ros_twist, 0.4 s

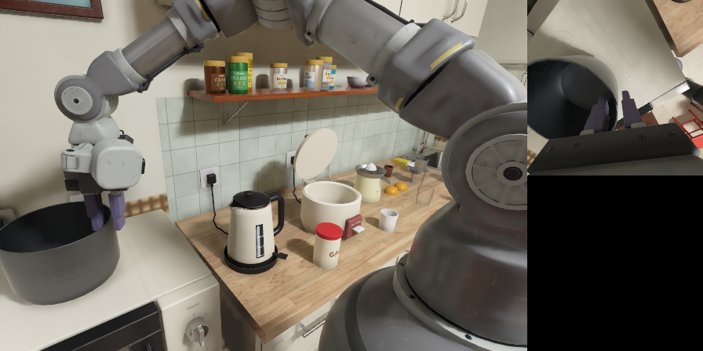R 135 559 1231, -1 4 -100, 29 -96 -4, 26. Camera -262 211 1505, 92 14 -37, 16 -99 2

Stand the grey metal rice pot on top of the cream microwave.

twist: {linear: {x: -0.003, y: -0.018, z: 0.091}, angular: {x: 0.07, y: -0.02, z: 0.00}}
gripper: {position: 0.039}
